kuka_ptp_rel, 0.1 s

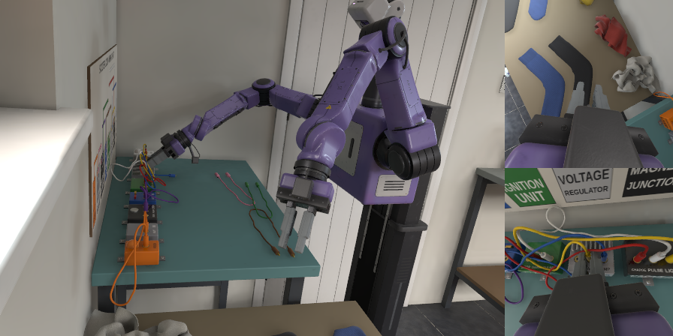R joints 110 66 51 102 -127 -32 70, 650 -344 884, 79 8 -61, 10 -99 0, 10. L joints 162 -14 -27 124 16 -21 28, 465 446 993, 34 42 -84, 77 -64 -1, 20. Torso joints 686. Base. Camera 777 1058 1349, -32 -90 -31, -95 30 11

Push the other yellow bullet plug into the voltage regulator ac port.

R: PTP_REL {A1 -0.61, A2 -0.15, A3 0.12, A4 -0.24, A5 -0.83, A6 0.30, A7 0.57}
R: GRIP(0.3)
L: PTP_REL {A1 -0.04, A2 -0.02, A3 0.01, A4 -0.05, A5 0.02, A6 -0.03, A7 0.03}
